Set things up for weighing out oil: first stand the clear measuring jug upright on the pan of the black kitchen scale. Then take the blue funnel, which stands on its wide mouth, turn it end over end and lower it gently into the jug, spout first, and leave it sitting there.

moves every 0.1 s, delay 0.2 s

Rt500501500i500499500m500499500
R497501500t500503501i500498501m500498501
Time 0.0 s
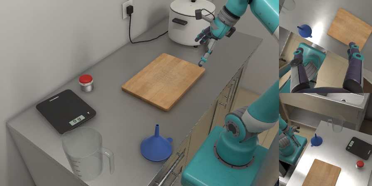C540 R548613437458590511511493599106t500437622i510562623m490562623e600593379

R491503499499499501500t500511504i500492503m500492503
R482507496498498502500t500504500i500496500m500496500
R472510493497498503500t500503499i500497499m500497499
R463512490497497504500t500503499i500499499m500499499
R455515486497497505500t500507501i500496501m500496501
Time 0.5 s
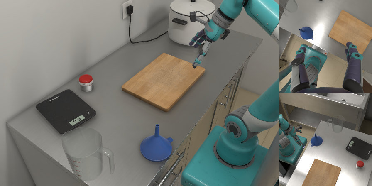C540 R541616435456589508509495599099t500443624i510556624m490556624e603593383

R451517484497497505500t500501499i500498499m500498499
R451517482496498505500t500502499i500491499m500491499
R452517481496498506500t500507499i500492499m500492499
R453517480497498506500t500506500i500499500m500499500
R453517479498499506500t500510501i500495501m500495501
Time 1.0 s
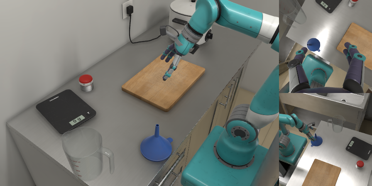C540 R515625426449586501505502600085t500449623i510548624m490548624e601590396

R453517478498499506500t500498499i500496499m500496499
R453518477498499506500t500505499i500490499m500490499
R454518477498499506500t500507499i500490499m500490499
R455519477498500507500t500509500i500490500m500490500
R455520477498500507500t500507500i500494500m500494500
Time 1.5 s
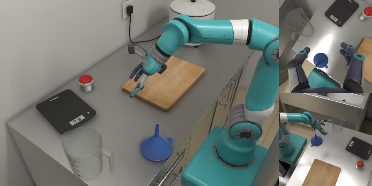C540 R489635413442581497502506600069t500457622i510540623m490540623e587588403

R456520476498500507500t500506500i500495500m500495500
R456520476498500507500t500506500i500495500m500495500
R459519477498499507500t500506500i500495500m500495500
R464517479498499507500t500505499i500492499m500492499
R473514484499500506500t500503500i500498500m500498500
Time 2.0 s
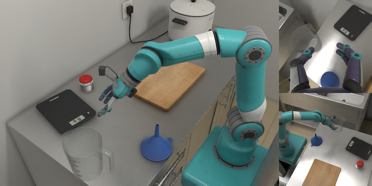C540 R466645400434575494501509600050t500467623i510531623m490531623e568590403

R483509490499500504500t500509498i500494499m500494499
R491505494t500501500i500502500m500502500
Rt500499500
R499500500500500501500i500503501m500503501
hold
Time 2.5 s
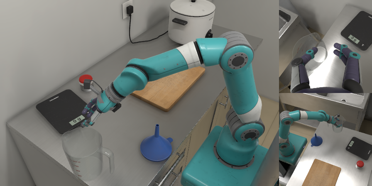C540 R457650395430571493501511599041t500472622i510528623m490528623e561593402

Rt500501500i500500501m500500501
R500501500i500499500m500499500
R500504500t500509499i500493499m500493499
R499509499t500504500i500496500m500496500
R499514499t500504500i500495500m500495500
R498518499t500503500i500495500m500495500
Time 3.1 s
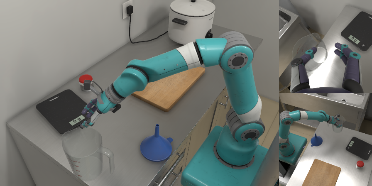C540 R457651395429570493501511599037t500475622i510526623m490526623e560593402

R498520499t500503500i500495500m500495500
R498519499t500505499i500496499m500496499
R498516500t500512497i500491498m500491498
R499512500t500503500i500497500m500497500
R499507500t500506499i500494499m500494499
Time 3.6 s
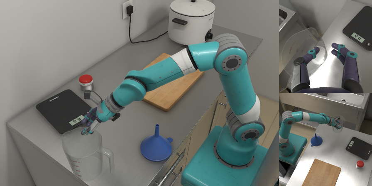C540 R456661394429570493501511599026t500480621i510520623m490520623e556595402

R499504500t500494502i500503501m500503501
hold
hold
hold
Rt500501500i500500501m500500501
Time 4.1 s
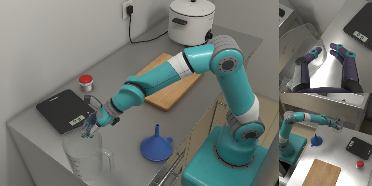C540 R455664394429570493501511599023t500481622i510518623m490518623e555595402

Rt500505500i500496500m500496500
Ri500495500m500495500
Rt500505500i500494500m500494500
Rt500505500i500495500m500495500
Rt500505500i500495500m500495500
Rt500505500i500495500m500495500
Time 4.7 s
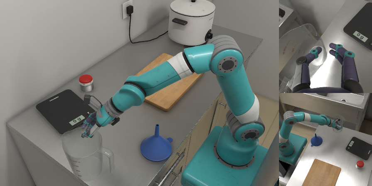C540 R455664394429570493501511599015t500485622i510514623m490514623e555595402

Rt500505500i500495500m500495500
Rt500503500i500495500m500495500
Rt500499500i500494500m500494500
Rt500501500i500497500m500496500
Rt500510495i500493496m500493496
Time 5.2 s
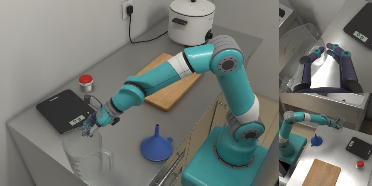C540 R455664394429570493501511599002t500491622i510508623m490508624e555595402

Rt500517492i500491494m500489494
Rt500513494i500494496m500492495
Rt500513493i500493496m500489494
Rt500515492i500489495m500486493
R500498500t500516491i500488494m500485493
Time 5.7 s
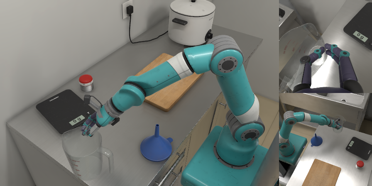C540 R455664394429570493501511599000t500493621i510504622m490507623e555595402

R500495501499500500500t500517491
R500490501498500500500t500517490i500488494m500485492
R500485501497500500500t500518490m500484492
R500481500496500500500t500520488i500486493m500482491
R501480500495500500500t500523486i500485492m500480489
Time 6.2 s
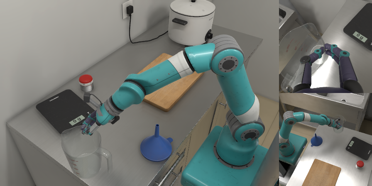C540 R455661395429570492501512599000t500493621i510503622m490507623e556595402

R501483500496500500500t500523485
R500488500497500500500
R500493500
hold
hold
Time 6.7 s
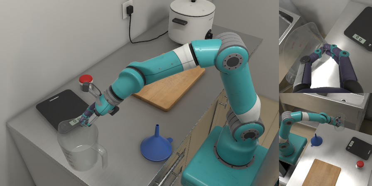C540 R455653394429570487501519598000t500493622i510503621m490506623e558594403

R500500501
R497500505499502500500
R495499511499503500500
R490498522500506500500
R486498532500509500500
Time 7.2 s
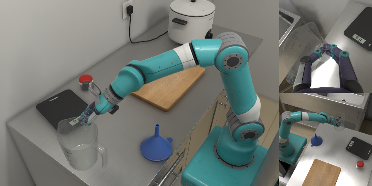C540 R455653396429570488502519598000t500493622i510503621m490506623e558594403

R483498540500511500500
R481497546500513500500
R481497548500514500500
R481498548500514500500
R482499549500514500500
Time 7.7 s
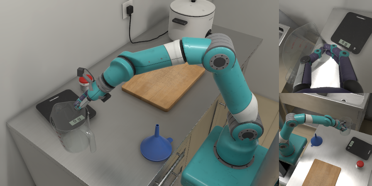C540 R446651416429570502521519596000t500493622i510503621m490506623e549598409

R483499550500514501500
R484499550500514501500
R484500549500514501500
R485504545501513501500
R486507539501511501500
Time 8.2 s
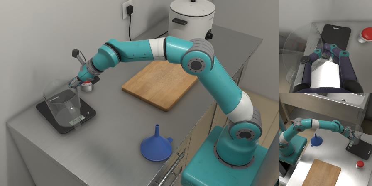C540 R436651444432570519545520587000t500493622i510503621m490506623e537608417

R487510529501508501500t500524484i500487493
R489513520500505501500
R492513510500502501500
R496511504
R498507501
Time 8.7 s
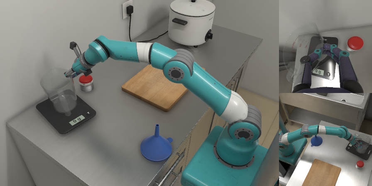C540 R429657460435570530557519580000t500493621i510503621m490506623e529620423

R499504500
R500502500
hold
hold
hold
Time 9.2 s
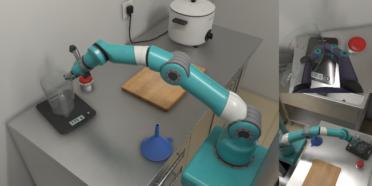C540 R429660461435569530557520580000t500494621i510504622m490506622e528621423

Rt500512494i500492497m500490496
Rt500500501i500499500m500499500
Rt500499500i500501500m500501500
Rt500498500i500503500m500503500
Rt500497499i500504500m500504500
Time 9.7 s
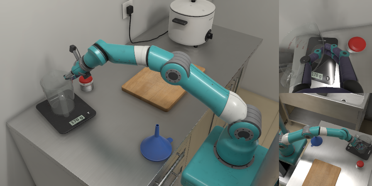C540 R429659461435569530557520580000t500492622i510504622m490507623e528621423

Rt500492499i500510500m500509500
Rt500488500i500513501m500512500
hold
Ri500508500
Ri500504500
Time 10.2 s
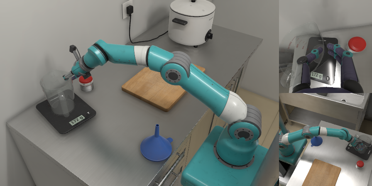C540 R429660461435569530557520580019t500482622i510515623m490516623e528621423

hold
hold
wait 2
R501497499t500495500i500506500m500505500
R504492498i500505500
R508486496t500492500i500508500m500508500
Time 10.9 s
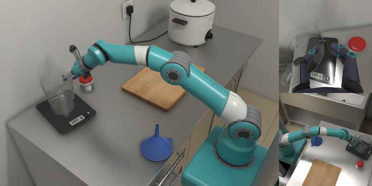C540 R429660461435569530557520580028t500478622i510520623m490521623e528621423

R512480494500499499500
R518480488500498496500
R524483482500496493500
R531489476500493490500
R536496472499492488500
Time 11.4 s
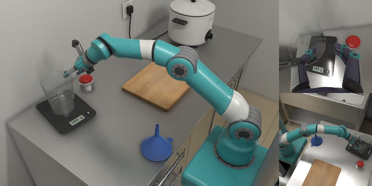C540 R435651457436572529556517581044t500470622i510528623m490529623e535611420

R539500468499490486500
R540502467499489485500
R541503467499489485500
R542503467499489485500
R543503467498489486500
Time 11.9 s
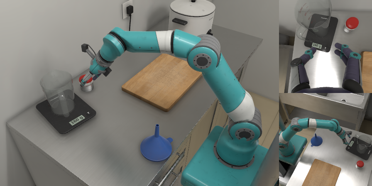C540 R456650440450585519544506590045t500470622i510529623m490529623e549599413

R543504468498489486500
R543504469498489486500
R542504469498489486500
R543505468498488486500
R543505469498488487500
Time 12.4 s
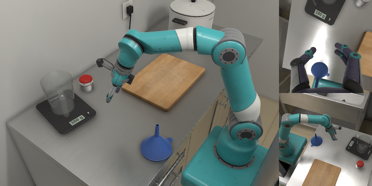C540 R480652423469595509525499597045t500470622i510529623m490529623e563592407

R543504469498488487500
R542504470498489487500
R539504474498490488500
R534503478498491490500
R524502484498493492500
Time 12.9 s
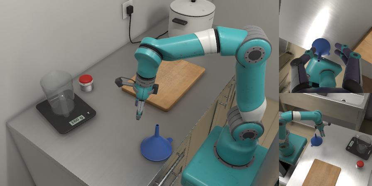C540 R503654406490599502504498600045t500470622i510529623m490529623e575589403

R514502491499496495500
R507501496
hold
R500500500500500499500
hold
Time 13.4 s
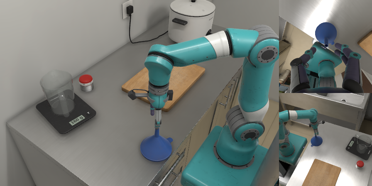C540 R513655400499600500495500600045t500470622i510529623m490529623e579588403

hold
R500503500t500504500i500497500m500496500
R500506500t500505500i500496500
R501511500t500503500i500497500m500497500
R501515501t500505500i500495500m500495500
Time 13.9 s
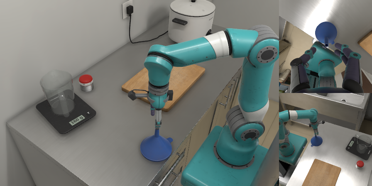C540 R513656400500600500495500600042t500471622i510528623m490528623e578588403

R501518501t500505500
R501520501i500495500m500495500
R501517500t500506499i500496499m500496499
R500513500t500501500i500498500m500498500
R500509500t500506498i500496499m500496499
